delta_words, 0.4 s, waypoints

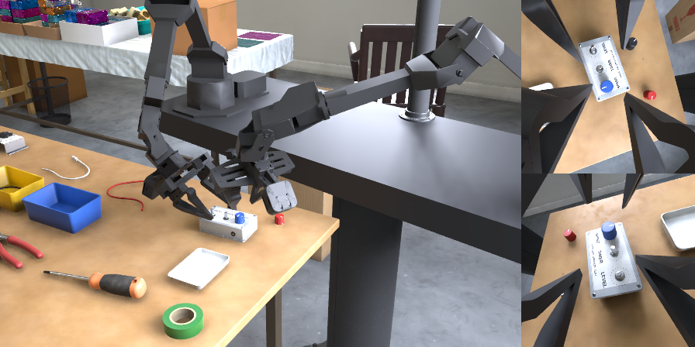R -98 541 980, 65 69 -32, -45 1 -89, 66. L -42 505 931, -20 90 38, 87 -1 49, 40. Camera 586, -1 43 90, 100 2 0

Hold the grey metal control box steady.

R down 2 near 2 L left 2 down 2 away 1 tipaway 0
